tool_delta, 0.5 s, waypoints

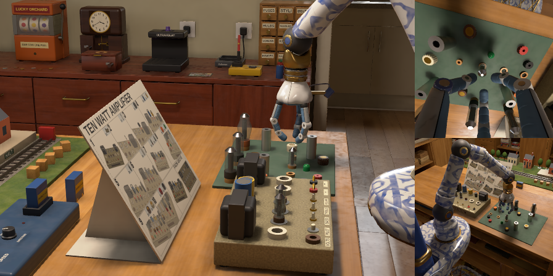R 225 495 1626, -1 100 -1, -47 -1 -88, 30, tips 0 -23 147, 20 12 147, -20 11 146. Base. Camera 594, 0 30 96, 100 0 0

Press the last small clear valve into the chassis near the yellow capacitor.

R499496509501500499501t500500499i500500499m500500500 B500500500
